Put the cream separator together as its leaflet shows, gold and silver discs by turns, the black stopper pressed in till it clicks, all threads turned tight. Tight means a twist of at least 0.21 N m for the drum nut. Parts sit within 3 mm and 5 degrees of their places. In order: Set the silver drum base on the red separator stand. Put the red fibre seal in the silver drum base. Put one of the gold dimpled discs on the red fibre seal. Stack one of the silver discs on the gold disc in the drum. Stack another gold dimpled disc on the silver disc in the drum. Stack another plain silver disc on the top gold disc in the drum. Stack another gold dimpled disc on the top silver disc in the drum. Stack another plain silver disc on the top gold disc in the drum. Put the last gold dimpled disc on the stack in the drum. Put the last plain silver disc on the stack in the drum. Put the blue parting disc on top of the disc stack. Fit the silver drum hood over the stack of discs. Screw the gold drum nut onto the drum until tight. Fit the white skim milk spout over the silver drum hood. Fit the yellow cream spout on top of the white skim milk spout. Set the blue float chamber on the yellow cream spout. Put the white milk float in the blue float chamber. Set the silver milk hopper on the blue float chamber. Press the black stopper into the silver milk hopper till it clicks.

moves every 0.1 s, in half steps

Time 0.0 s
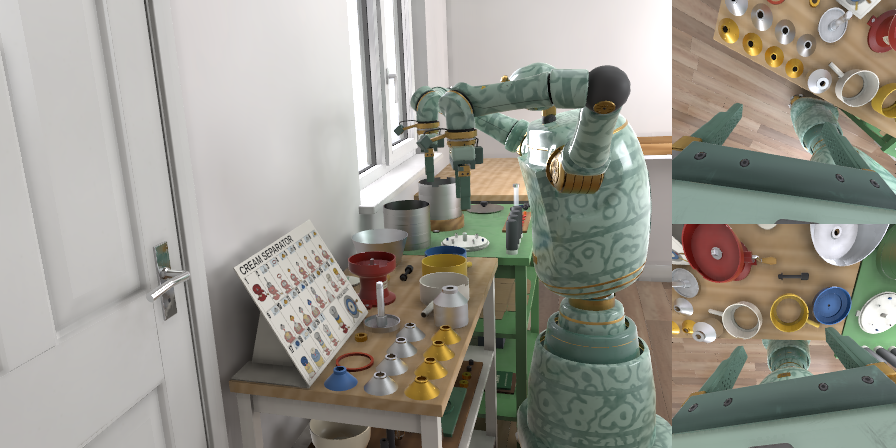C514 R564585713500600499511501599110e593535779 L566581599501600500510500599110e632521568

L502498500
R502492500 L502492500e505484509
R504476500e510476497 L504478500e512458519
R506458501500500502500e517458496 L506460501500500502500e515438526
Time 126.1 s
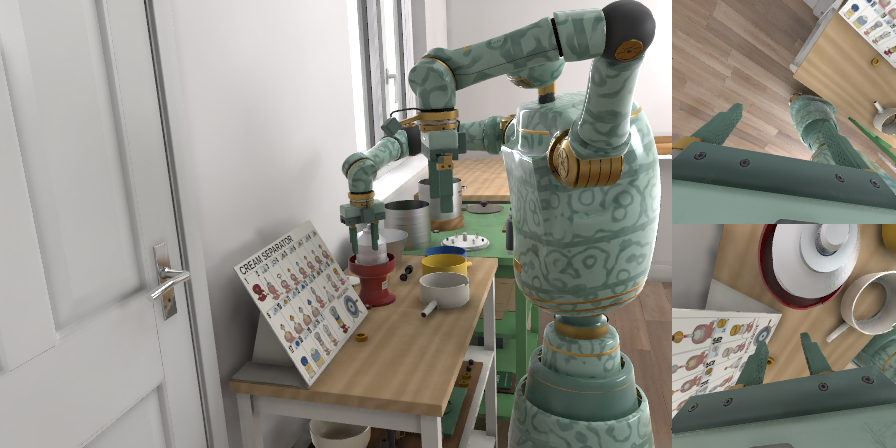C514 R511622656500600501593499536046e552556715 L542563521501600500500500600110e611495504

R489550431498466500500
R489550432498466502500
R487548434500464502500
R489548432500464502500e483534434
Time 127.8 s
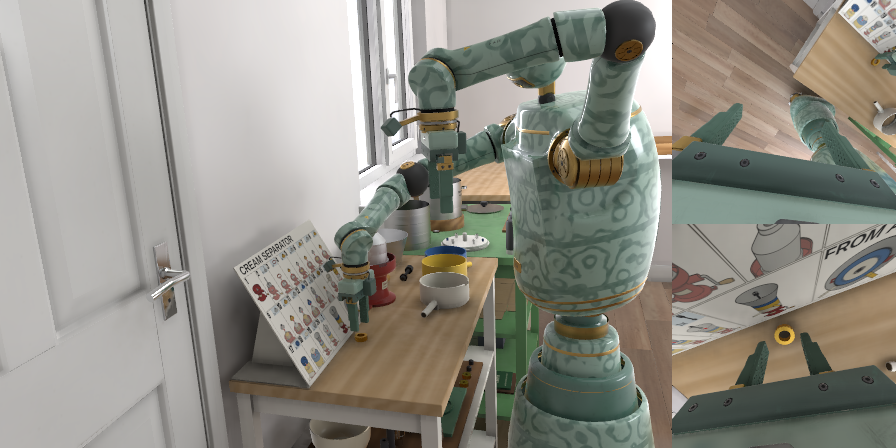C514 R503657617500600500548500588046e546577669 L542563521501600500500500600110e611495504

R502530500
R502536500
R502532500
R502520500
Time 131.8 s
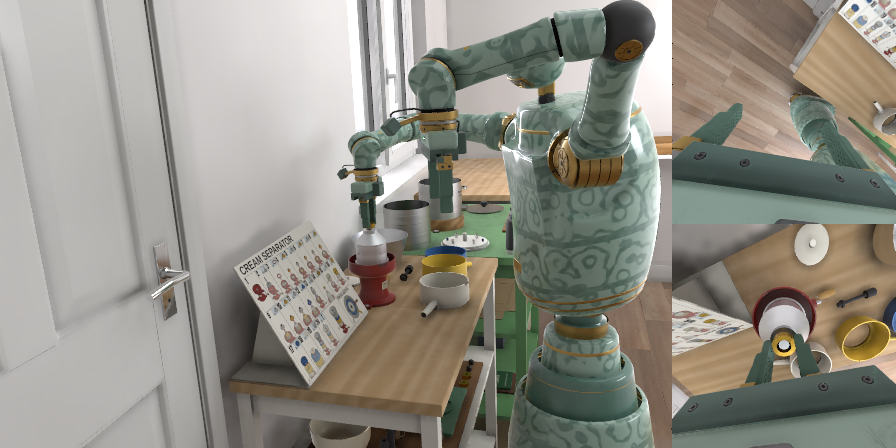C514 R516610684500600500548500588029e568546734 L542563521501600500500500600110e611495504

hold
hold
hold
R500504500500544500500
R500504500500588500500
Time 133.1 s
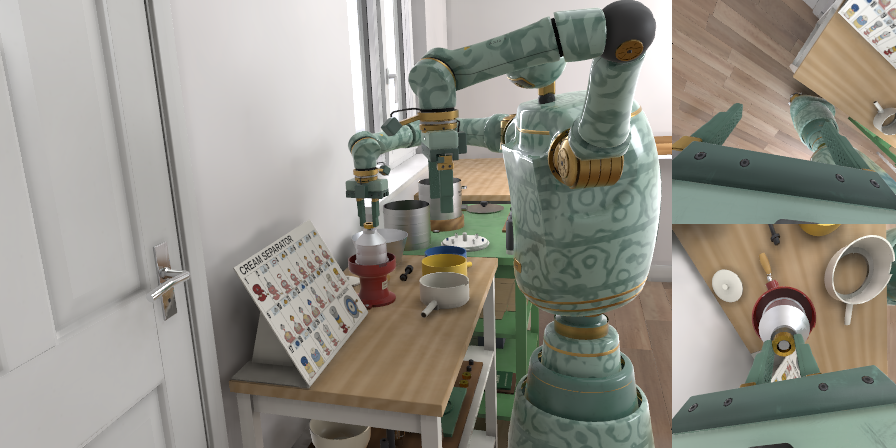C514 R516610684500600500581500442029e568553734 L542563521500600500500500600110e611495504

R502504500500606500500
R500504498500608500500
R500504498500608500500
R500504500498608498500
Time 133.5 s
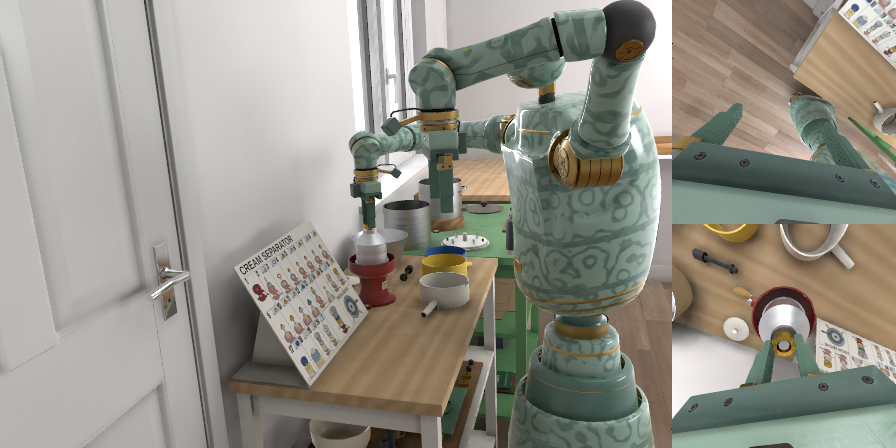C514 R516610684499600500516500401029e568556734 L542563521500600500500500600110e611495504

R500504500498608500500
R502504498498606500500
R502504498498608500500
R500504498498608500500
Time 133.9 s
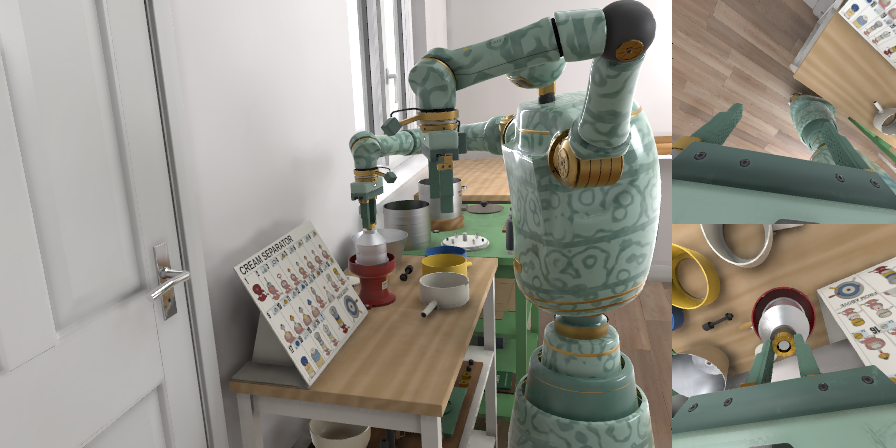C514 R516611684500600500442500419029e568560734 L542563521500600500500500600110e611495504

R500504498500608500500
R500504498498608500500
R500504498498608500500
R500504498498608500500
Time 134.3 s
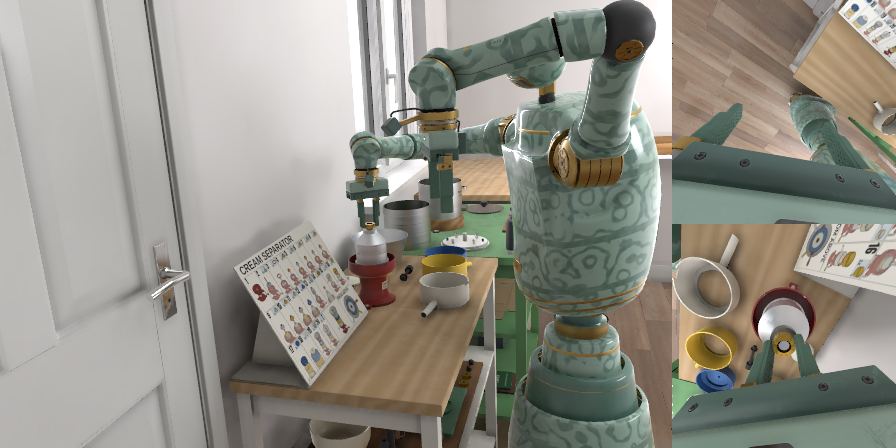C514 R516611684499600500401499484029e568564734 L542563521500600500500500600110e611495504

R500502498500606500500
R500502500500608500500
R500502500498608500500
R500502500498600500500
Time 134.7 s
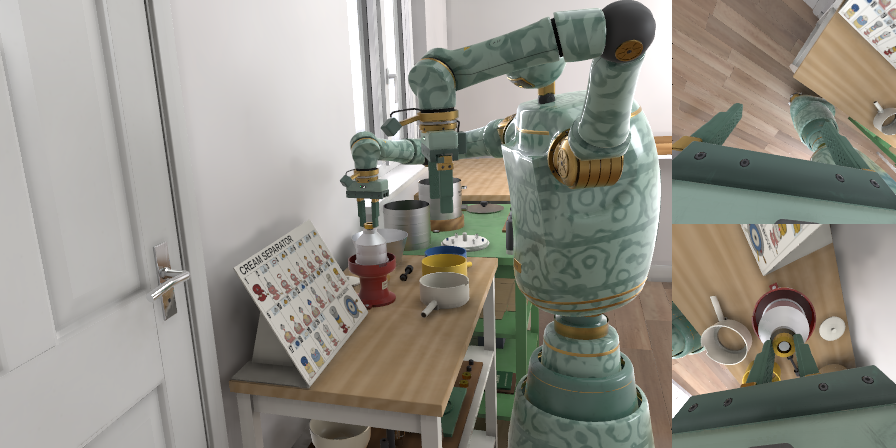C514 R516611684499600500414499551028e568569733 L542563521501600500500500600110e611495504

R500502500500564498500
hold
hold
hold
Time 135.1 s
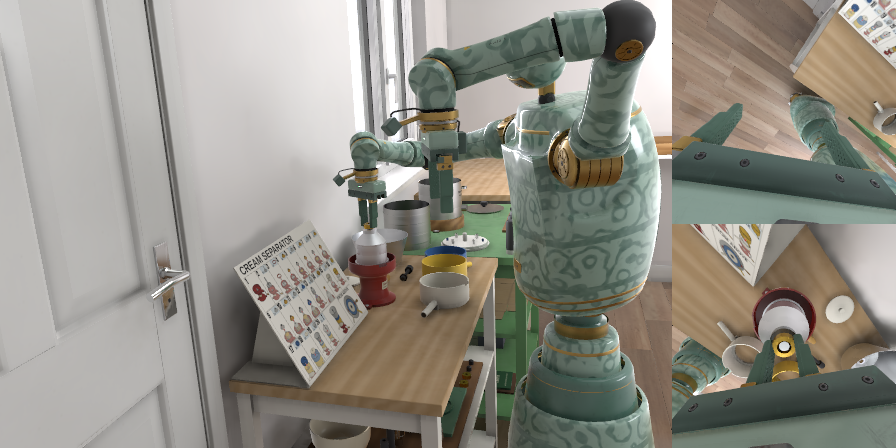C514 R516611684500600500439499579028e568570732 L542563521500600500500500600110e611495504

R502502500498500500512
hold
hold
hold
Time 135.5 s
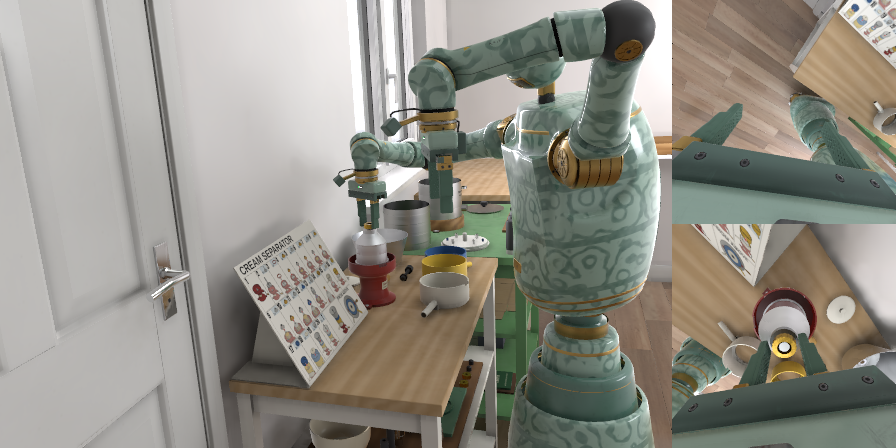C514 R516611684500600499439500579040e568571732 L542563521501600500500500600110e611495504

R502500500500478500500
R502500500500436500500
R500498500502404500500
R500498500500394500500
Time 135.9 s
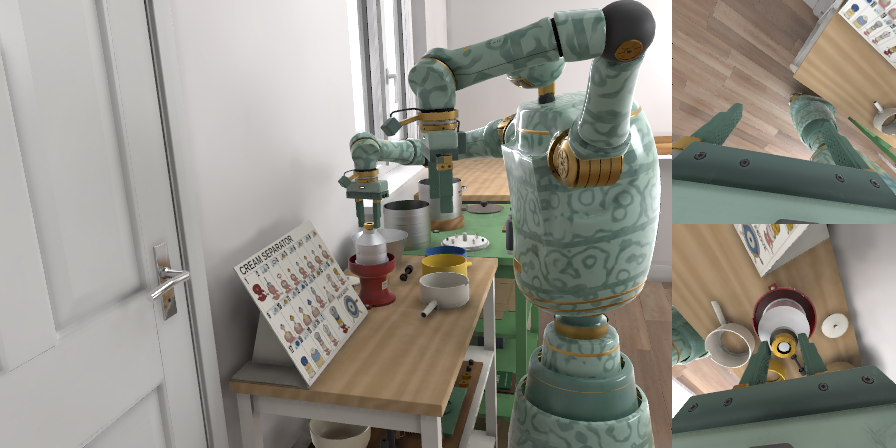C514 R516611684500600500412500548040e568568733 L542563521501600500500500600110e611495504

R500498500500394500500
R502498500500396502500
R502498500500394502500
R502498500500394500500
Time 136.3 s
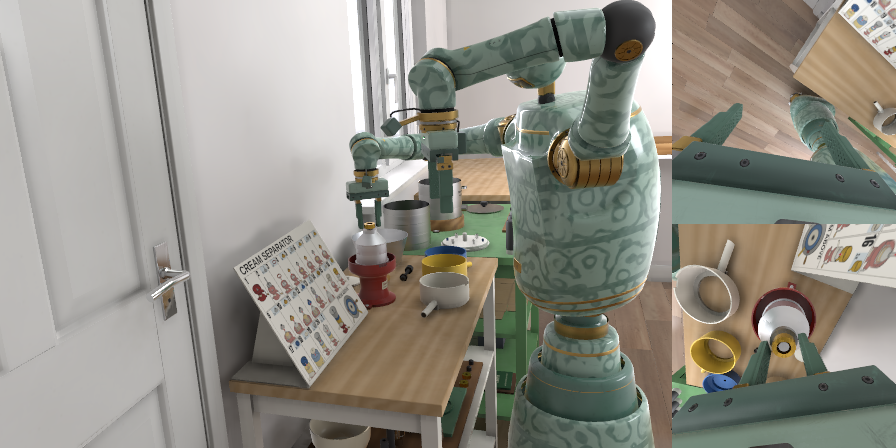C514 R516611684500600500404499472040e568563734 L542563521501600500500500600110e611495504

R500498500500396500500
R500498500500394500500
R502498500500394500500
R502500500500394500500
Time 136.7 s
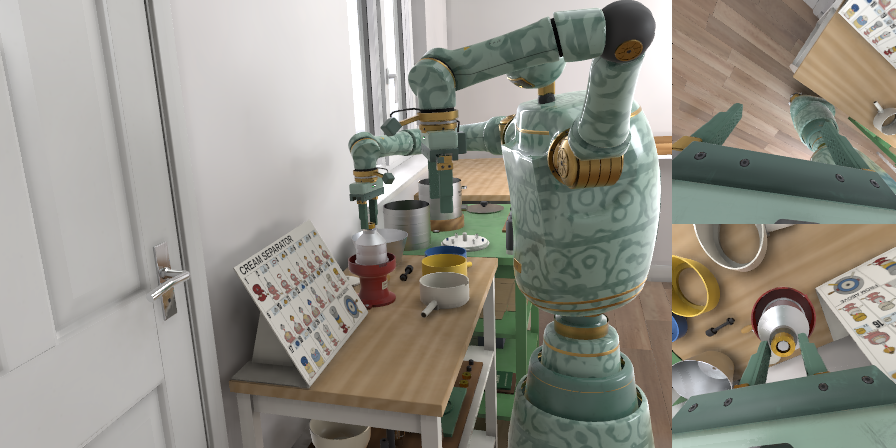C514 R516611684500600500444500417040e568559734 L542563521501600500500500600110e611495504

R500500500500396500500
R500498500500396500500
R500498500500394502500
R502498500500394500500
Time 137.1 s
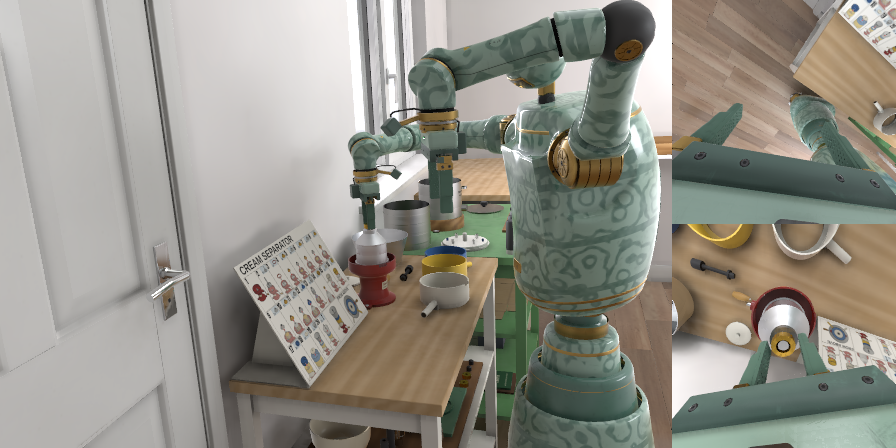C514 R516611684500600500528500404040e568555734 L542563521501600500500500600110e611495504

R502498500500394500500
R500498500498394500500
R502498500500394500500
R500498500500394500500
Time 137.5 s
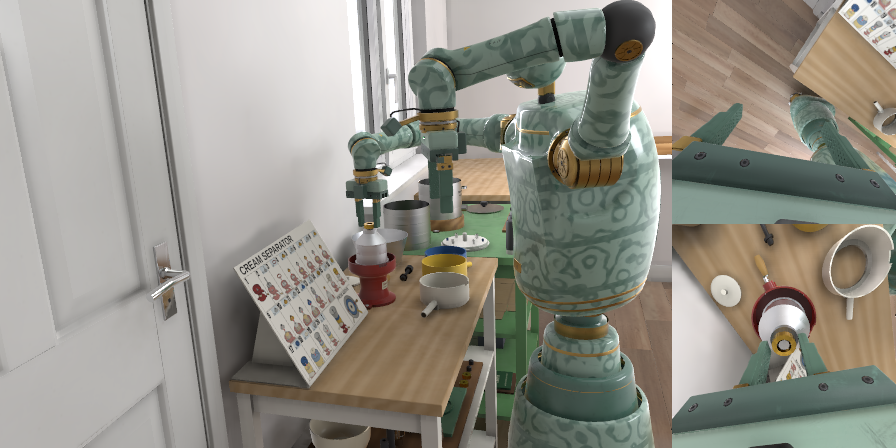C514 R516611684500600500588500452040e568552734 L542563521501600500500500600110e611495504

R502500500500394500500
R500500500500394500500
R502498500500396500500
R500498500500394500500
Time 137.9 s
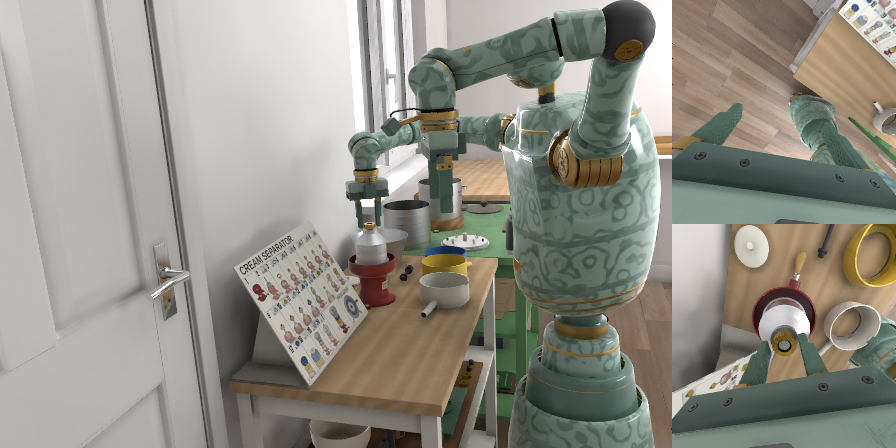C514 R516611684500600500596500528040e568549734 L542563521501600500500500600110e611495504

R500498500500394500500
R502498500500394500500
R502498500500394500500
R502498500500394500500
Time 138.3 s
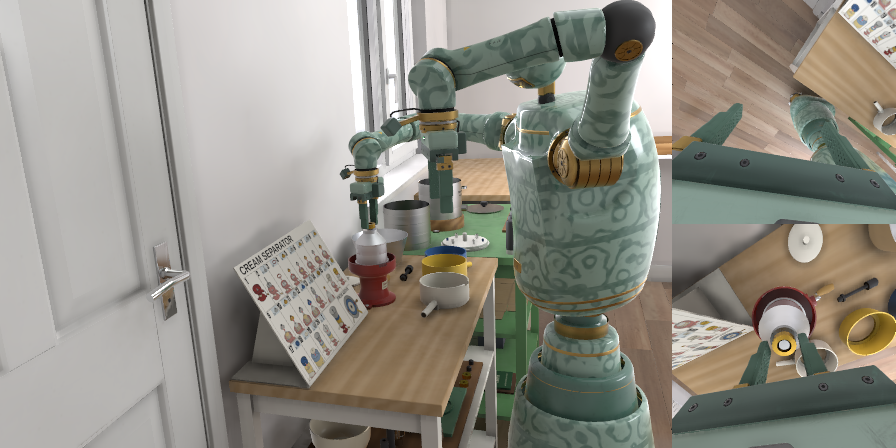C514 R516611684500600500548500588040e568546734 L542563521501600500500500600110e611495504

R500498500500418500500
R500500500500460500500
hold
hold
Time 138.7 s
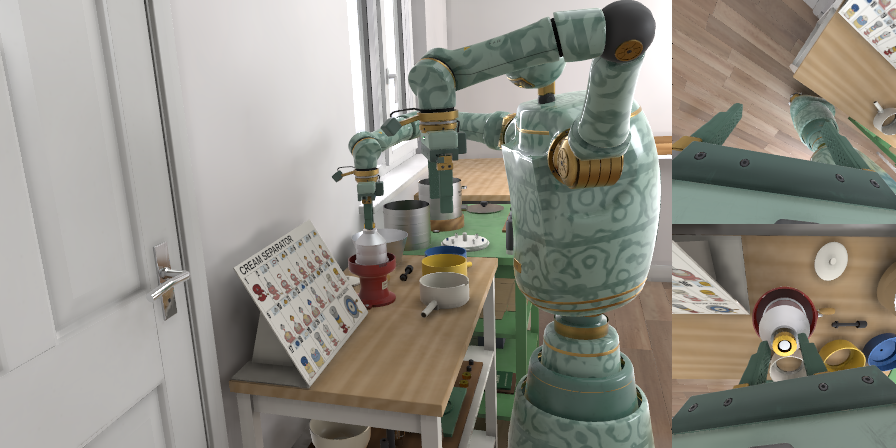C514 R516611684499600500513500599040e568545734 L542563521501600500500500600110e611495504

R502498500500500500460
hold
hold
hold
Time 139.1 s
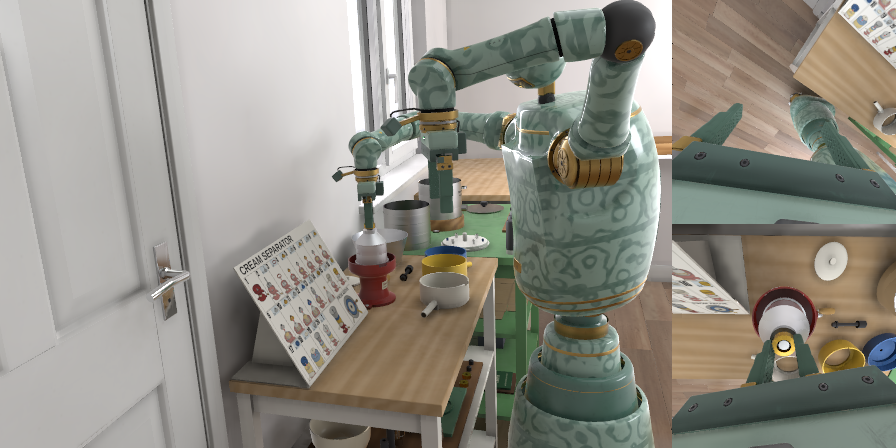C514 R516611684499600500512500599028e568545734 L542563521501600500500500600110e611495504

R500498500500508500500
R500498500500546500500
R500500500500588500500
R500500500500608500500
